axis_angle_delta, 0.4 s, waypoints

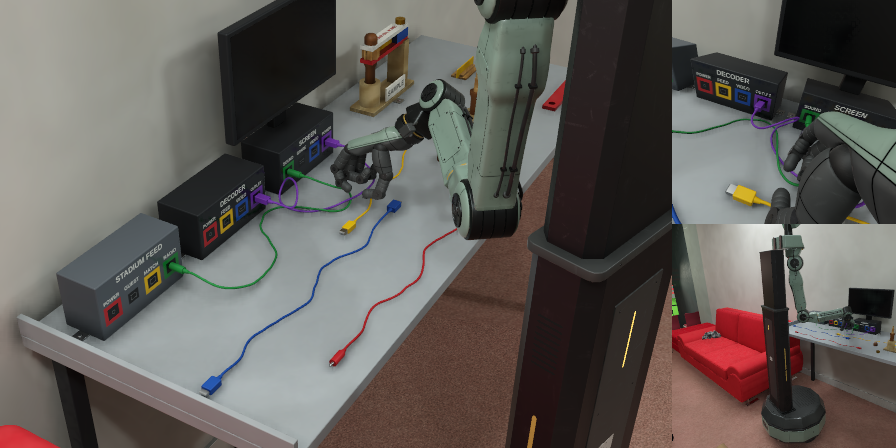R 492 -105 52, -7 38 -92, 98 21 1, 13, tips 22 34 129, 24 79 131, 8 53 89, -13 48 80. Base. Camera -642 1056 1073, 60 -58 -56, -70 -72 0

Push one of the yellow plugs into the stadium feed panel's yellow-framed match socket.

position: -1.0 0.9 -1.1; rotation: 0.07 0.06 1.00 5.2; gripper: 1.4; thumb: 0.0 0.0 0.0; index: 0.0 0.0 0.0; middle: 0.0 -0.1 0.0; ring: 0.0 0.0 0.0
base: 0.0 0.0 0.0
